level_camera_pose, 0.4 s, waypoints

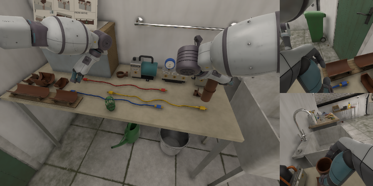R 354 368 499, 35 70 62, 87 0 -49, 48, tips 21 22 153, 30 92 155, 5 90 155. L -348 449 601, -49 86 17, 23 -7 97, 20, tips 24 -30 133, 25 -86 135, 8 -54 93. Base. Head 16 43. Camera 593, 0 69 73, 100 0 0
R589592375535570562587500451048t500500500i500500500m500500500 L413612400451586517523493597020t500500500i500500500m500500500 B500500500 E500500

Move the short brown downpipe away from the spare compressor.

R607598351536570562587499451034t501517497i500488498m500494499 Lt500500499m501500500
